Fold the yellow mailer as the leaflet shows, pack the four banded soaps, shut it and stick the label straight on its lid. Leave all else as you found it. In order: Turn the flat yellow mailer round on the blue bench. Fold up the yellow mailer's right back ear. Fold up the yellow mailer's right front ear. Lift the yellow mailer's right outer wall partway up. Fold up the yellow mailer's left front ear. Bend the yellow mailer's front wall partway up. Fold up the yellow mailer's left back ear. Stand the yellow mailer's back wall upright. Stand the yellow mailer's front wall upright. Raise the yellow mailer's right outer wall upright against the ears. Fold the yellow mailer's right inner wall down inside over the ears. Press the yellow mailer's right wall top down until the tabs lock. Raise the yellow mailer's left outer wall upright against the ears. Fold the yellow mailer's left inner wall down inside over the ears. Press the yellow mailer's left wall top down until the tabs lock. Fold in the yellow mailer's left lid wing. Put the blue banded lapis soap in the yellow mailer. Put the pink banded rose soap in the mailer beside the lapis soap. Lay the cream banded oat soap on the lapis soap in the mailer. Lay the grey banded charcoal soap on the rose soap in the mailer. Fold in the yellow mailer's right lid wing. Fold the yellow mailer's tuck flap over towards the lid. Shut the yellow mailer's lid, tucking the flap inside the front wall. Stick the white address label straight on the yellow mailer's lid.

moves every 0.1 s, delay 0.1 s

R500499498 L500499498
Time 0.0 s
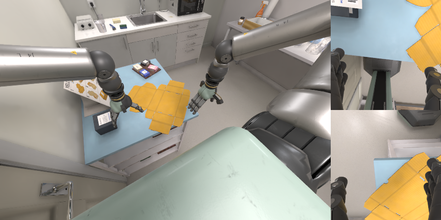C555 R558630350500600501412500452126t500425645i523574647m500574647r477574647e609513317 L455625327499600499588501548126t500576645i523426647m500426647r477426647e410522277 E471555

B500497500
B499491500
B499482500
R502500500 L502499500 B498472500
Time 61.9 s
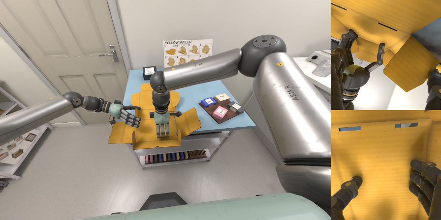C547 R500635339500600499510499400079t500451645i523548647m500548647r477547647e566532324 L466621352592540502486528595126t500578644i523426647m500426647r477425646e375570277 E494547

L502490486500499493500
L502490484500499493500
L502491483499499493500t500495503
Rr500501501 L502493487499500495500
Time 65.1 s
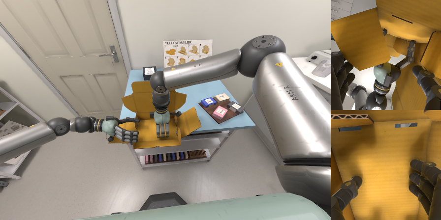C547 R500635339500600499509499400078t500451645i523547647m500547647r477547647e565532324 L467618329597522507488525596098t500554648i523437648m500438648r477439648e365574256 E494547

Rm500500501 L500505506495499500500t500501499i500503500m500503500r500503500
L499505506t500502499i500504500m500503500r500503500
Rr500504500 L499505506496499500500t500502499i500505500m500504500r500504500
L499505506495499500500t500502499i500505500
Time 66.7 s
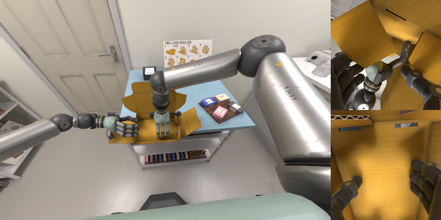C547 R500635339500600499509499400078t500451645i523549647m500547647r477549647e566532324 L467618334597523506486536592055t500533644i523454646m500460647r477460647e366575259 E494547

L500505505499499500500i500511500
Ri500501500r500500501 L500506504
Rm500502500 L500506504
Ri500499500r500499500 L500506504501499500500
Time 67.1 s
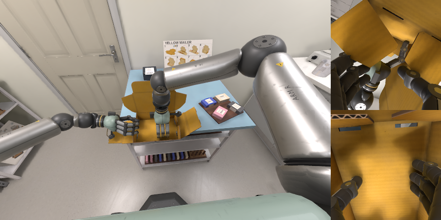C547 R500635339499600499509499400078t500451645i523550647m500547647r477549647e566532324 L467619335597523507485537592043t500528643i523459646m500467646r477467646e367575260 E494547

L500507504
L500507504
Ri500498501 L500508505500499501500
Rm500503501r500499501 L500508506
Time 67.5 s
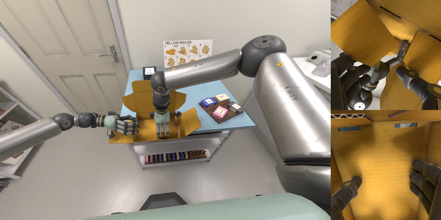C547 R500635339499600500509500400078t500450645i523550646m500547646r477549646e566532324 L467619336597522507485536592041t500526642i523459646m500467646r477467646e367575261 E494547

Ri500498501 L500508506501498501500
Ri500497501 L500509505
Rr500498501 L499509504
Rm500504501
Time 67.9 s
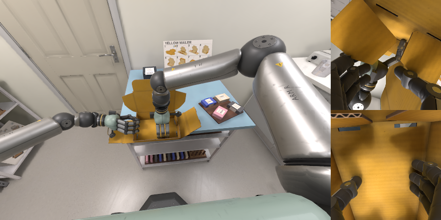C547 R500635339499600499509499400078t500450645i523549647m500546646r477548647e566533325 L467619338597523509484535592038t500523642i523460646m500467646r477467646e367575261 E494547

Ri500497501
Ri500496500
Rt500501500m500505500
Rr500498500
Ri500496500 Lt500507502i500507500r500501500
Rm500506500 L499509505t500501501i500510499m500504500r500504500
Rt500502501m500506501 L499509507t500500501i500511499r500505499
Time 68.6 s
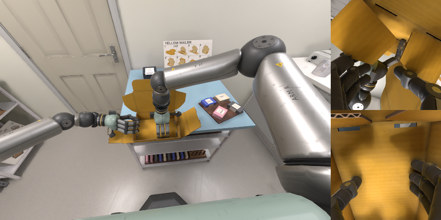C547 R500635339499600499509499400078t500450645i523548646m500546646r477548646e566533325 L467619338597523509483535592037t500522641i523460646m500467646r477468646e367575261 E494547

Ri500496501 L499509507t500494499i500518498m500511499r500511499
Rm500507501 L499508507t500495500i500517499m500511499r500511499
Ri500495501r500497501 L499508506t500496500i500516499m500511499r500510499
L499507506t500497500i500514499m500509499r500508499
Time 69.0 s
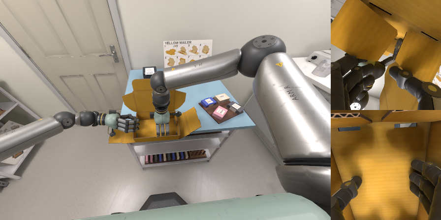C547 R500635339500600500509500400078t500451645i523549647m500547646r477549646e566532324 L467619340597523509483535592017t500512639i523472645m500477645r477478645e368576262 E494547

Lt500499501i500511499m500507499r500506499
Lt500505503m500502500r500502500
Ri500494500r500496500 Lt500509504i500505500m500499501r500499501
Rm500507500 Lt500511504i500503500m500497501r500497501
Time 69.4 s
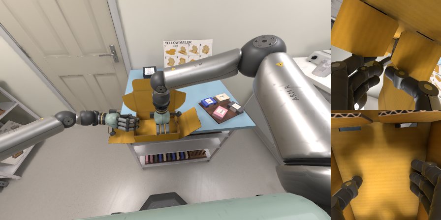C547 R500635339499600499509499400078t500451645i523549647m500547647r477549647e566532324 L466620340597523509483536592006t500508639i523478646m500484644r477484644e368576263 E494547

Rt500501500r500495500 Lt500511504i500502500m500496501r500497501
Lt500512504r500497501
R503509498t500502500m500503500r500496500 Lt500512505i500501500m500497501r500497501
R502493498t500505500i500494500m500496500r500495500 L500507503
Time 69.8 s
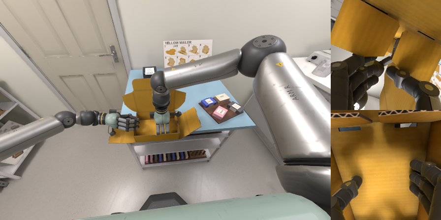C547 R500635339499600499509500400078t500450645i523547646m500547647r477548647e566532324 L467619340597523509484535592012t500510640i523477646m500480646r477481646e368576263 E494547

R503475499t500509500i500492500m500492500r500492500 L500508503t500512505
R508462499502497502500t500511500i500491500m500488500r500491500
R515462498503493504500t500509500i500490500m500488500r500489500 L499509501t500512504m500499500
R524467499505490506500t500509500i500494500m500489500r500489500
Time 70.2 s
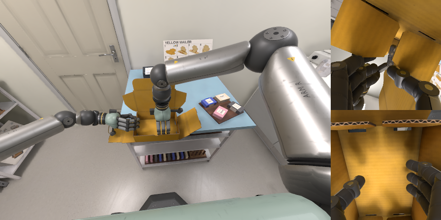C547 R502623338498600501513502401062t500458645i523538647m500539647r477539647e573525321 L467619340597523509484535592014t500511641i523476646m500479646r477479646e368576262 E494547

R530472500505487508500t500504500i500495500m500495500r500495500e552484483 Lt500512503r500499500
R533475500505485509500t500505500i500496500m500496500r500495500
R534475500506484509500t500505500i500496500 Li500501500
R533479500506484509500t500504500i500499500m500498500r500498500
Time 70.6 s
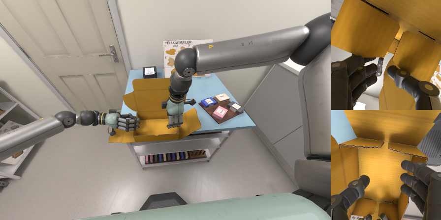C547 R515611338485598508532513406049t500464645i523532647m500531647r477531647e597520312 L467619340597523509484535592015t500511641i523476646m500478646r477478646e368576262 E494547

R534482500506485509500t500501500i500499500
R534488499506485508500t500501500r500499500
R535495497507485507500t500502500i500499500
R536502497508484507500e546521463
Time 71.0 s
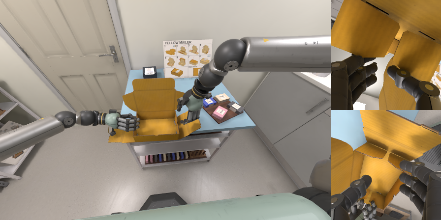C547 R529604338470594513550527418045t500467645i523531647m500530647r477530647e621526298 L466619340597523509484535592015t500511641i523476646m500478646r477478646e368576263 E494547

R536508497508484507500
R536511497508485507500
R537512497508485507500
R536512496509485507500
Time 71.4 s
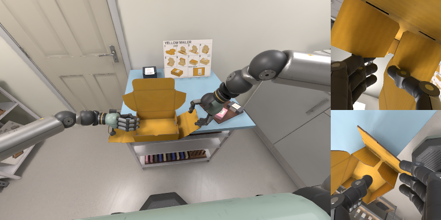C547 R545607337457589516563543435044t500469645i523530647m500530647r477529647e638538279 L466619340597523509484535592015t500511641i523476646m500478646r477478646e367576263 E494547

R535513496509485507500
R527516499510485506500
R517519502510485506500
R505522503510485506500
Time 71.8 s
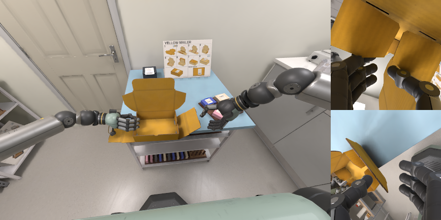C547 R557612336446582517570556455043t500469645i523530647m500530647r477529647e644548267 L466619341597523509483535592016t500512641i523476646m500478646r477478646e367576263 E494547

R496522504511486506500
R485516504512486506500
R476508504512487506500
R471497505512487504500
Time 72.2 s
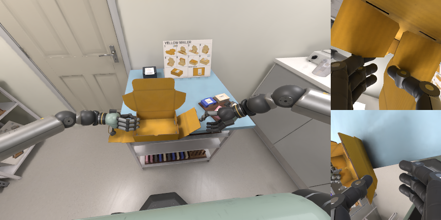C547 R556621337434574517571568481043t500469645i523530647m500530647r477529647e645552264 L466619341597523509484535592015t500512641i523476646m500478646r477478646e367576263 E494547

R469488506513487502500
R467485506514488501500
R467488505513489501500
R466492504513489500500
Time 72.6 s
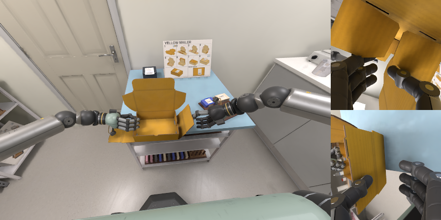C547 R541616340428567517569571512043t500469645i523530647m500530647r477529647e642550274 L466619341597523509484535592015t500511641i523476647m500478646r477478646e367576263 E494547

R466496505512490499500t500499499
R478498503507494500500
R492499501503498500500
hold
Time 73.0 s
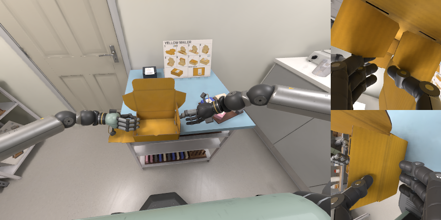C547 R530615341426565518567568530043t500469644i523530647m500530647r477529647e639548280 L467619340597523509484535592015t500511641i523476647m500478646r477478646e368576263 E494547

hold
Rt500499501
R499500500
R495503498t500501501i500498500m500498500r500498500
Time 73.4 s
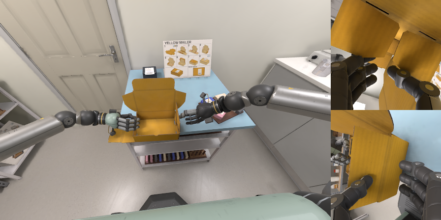C547 R530615341426565518567568530043t500469645i523530647m500530647r477529647e639548280 L466619341597523509484535592015t500511641i523476647m500478646r477478646e367576263 E494547

R488508492499501500500t500504499i500497499m500497499r500497499 L499511502
R482511489499502498500t500511498i500493499m500493499r500493499 L499512503
R479511491499503494500t500519494i500489497m500489497r500489497e487492521 L499513504
R479510494499504490500t500518495i500489498m500489498r500489498
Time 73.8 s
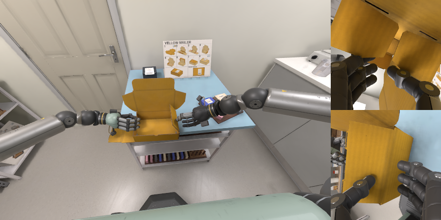C547 R523618339429567520570566528029t500477643i523524646m500524646r477523646e635548286 L467620341597523509484534592015t500511640i523475647m500478646r477478646e367576264 E494547

R483509498499505485500i500491498m500491498r500491498 L497513504
R489507501499506482500t500490504i500505502m500505502r500506502
R492505502500506482500t500485506i500508503m500508503r500508503 L498511502
R494506501500506482500t500483506i500508503
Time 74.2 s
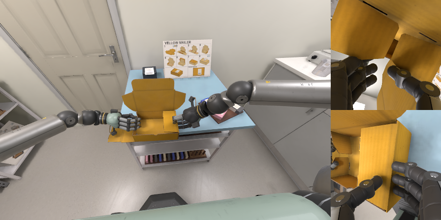C547 R519620338448582524585548521024t500480643i523522646m500522646r477522646e624539299 L467620342597523508484535592015t500512641i523475647m500478646r477478646e368577264 E494547

R495506501502506482500t500487503i500503501m500503501r500503501
R496505501503506482500t500492502m500499500r500499500
R497506500504506482500i500499500e447472526
R498507500505506482500t500502499
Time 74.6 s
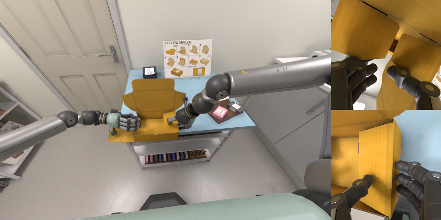C547 R518623338473591530596524514038t500469646i523525647m500525647r477524647e605528311 L467620341597523508484535592015t500511640i523475647m500478646r477478646e368577264 E494547

R498508499506507483500t500509497i500497499m500497499r500497499
R498511498507507484500t500510497i500497499 L497510501
R499515498508507484500
R500515498508506486500
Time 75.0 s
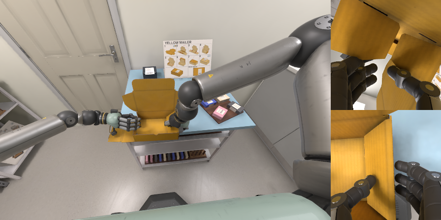C547 R517627337498591541600500505027t500477643i523522646m500522646r477522646e579522319 L467620341597523508484536592015t500511640i523475647m500478646r477478646e369577264 E494547

R501514498508505489500t500502500i500498500m500498500r500498500e444499506
R503511498506504492500t500502500e456496501
R504506499504502496500e475493498
R505502499i500499500m500499500r500499500e489493497
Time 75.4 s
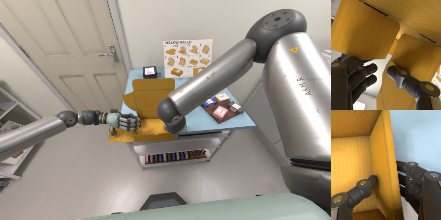C547 R518631336510587549599489500023t500479643i523521646m500520646r477520646e561520320 L468620341597522508484536592015t500511640i523476647m500478646r477478646e369577264 E494547

R506502499501500500500t500502500i500499500m500499500r500499500
R506503499501500501500
R507502499500498504500t500503500
R507501499499496506500
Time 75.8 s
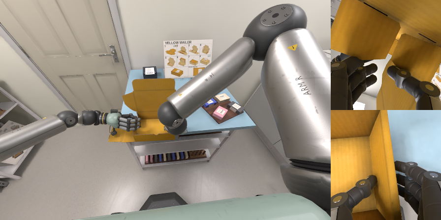C547 R519631336508586550600491500024t500477644i523520646m500520646r477520646e561519319 L468620341597522508484536592015t500511640i523476647m500478646r477478646e369577264 E494547

R508501499499496507500
R507501499499496507500t500505499
R506500499499496506500t500507498i500499500m500499500r500499500
R505500499499496505500t500509498
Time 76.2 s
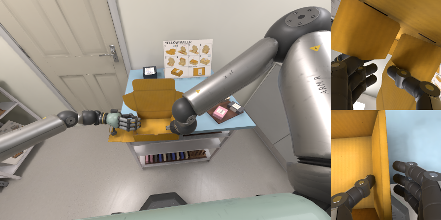C547 R520631336494586550600502507027t500474645i523520646m500519646r477519646e576520318 L467620341597522508484536592015t500511640i523476647m500478646r477478646e369577264 E494547

Rt500510497i500498499m500498499r500498499
Rt500511496i500497499m500497499r500497499
Rt500512496
Rt500513496i500497500r500497500
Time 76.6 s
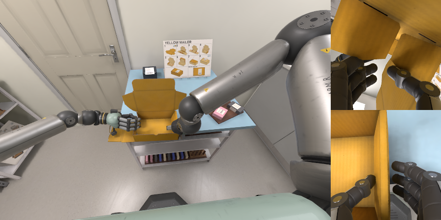C547 R520631336491586550599505509023t500476645i523517645m500517645r477517645e580521318 L468620341597522508484536592015t500511640i523476647m500478646r477478646e369577264 E494547

R504500499t500513496m500498500r500498500
Rt500514496i500497500m500497500r500498500
R502500499500501498500t500513496i500498500m500498500
R497501499500504492500t500508497i500502500m500502500r500502500
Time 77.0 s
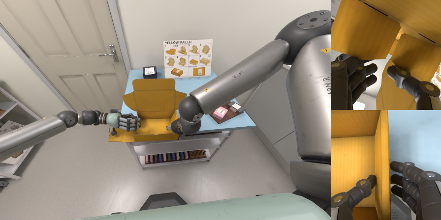C547 R519631336492586550600504508019t500478645i523515645m500515645r477515645e578521318 L467620341597522508484536592015t500511640i523476647m500478646r477478646e369577264 E494547

R493502500500507488500t500499500i500503501m500503501r500501501
R494504500501507488500t500507498i500497500m500497500r500498500
R498505500501506491500t500517494i500487497m500488497r500489497
R501504500t500527487i500480493m500481493r500482493
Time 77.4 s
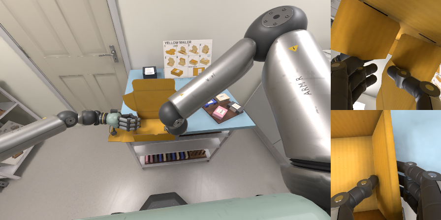C547 R518632336511586551599488499019t500481643i523518647m500518646r477517646e559520320 L467620341597523508484536592015t500511640i523476647m500478646r477478646e369577264 E494547

R503504500r500482493
R505504500i500481492m500482493
R505503500499499500500
R503502500499499501500t500522489
